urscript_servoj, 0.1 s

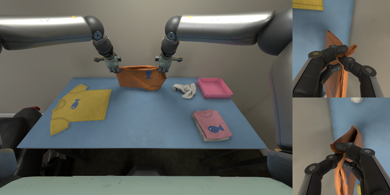R joints 118 18 -117 81 -63 1 -25, 726 -108 228, 50 0 -86, -86 0 -50, 2, tips 0 -6 142, 23 -1 142, 0 14 147, -23 5 145. L joints 119 30 -119 86 -61 1 -33, 724 201 227, 50 1 -87, 87 0 50, 0, tips 0 3 142, 23 3 141, 0 -15 148, -23 -3 144. Torso joints 658. Base. Head 0 49. Camera 135 0 601, 66 0 -75, 0 -100 0
servoj([2.0555, 0.3120, -2.0350, 1.4183, -1.0945, 0.0232, -0.4441]) # right
rq_move(251) # right
set_thumb([0.000, -0.006, 0.142]) # right
set_index([0.023, -0.001, 0.142]) # right
set_middle([0.000, 0.014, 0.147]) # right
set_ring([-0.023, 0.005, 0.145]) # right
servoj([2.0809, 0.5209, -2.0691, 1.5030, -1.0689, 0.0114, -0.5755]) # left
rq_move(254) # left
set_thumb([0.000, 0.003, 0.142]) # left
set_index([0.023, 0.003, 0.141]) # left
set_middle([0.000, -0.015, 0.148]) # left
set_ring([-0.023, -0.003, 0.144]) # left
set_torso([0.658])
set_base([0.000, 0.000, 0.0000])
set_head([0.0017, 0.8493])

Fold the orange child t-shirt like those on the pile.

servoj([2.0470, 0.3497, -2.0327, 1.5284, -1.0889, -0.0410, -0.3836]) # right
rq_move(255) # right
set_thumb([0.000, 0.013, 0.131]) # right
set_index([0.023, -0.004, 0.141]) # right
set_middle([0.000, -0.003, 0.141]) # right
set_ring([-0.023, -0.003, 0.141]) # right
servoj([2.0736, 0.5650, -2.0719, 1.6097, -1.0587, -0.0532, -0.5264]) # left
rq_move(255) # left
set_thumb([0.000, -0.015, 0.130]) # left
set_index([0.023, 0.004, 0.140]) # left
set_middle([0.000, 0.006, 0.140]) # left
set_ring([-0.023, 0.004, 0.140]) # left
set_base([0.000, 0.000, 0.0005])
set_head([0.0046, 0.8503])
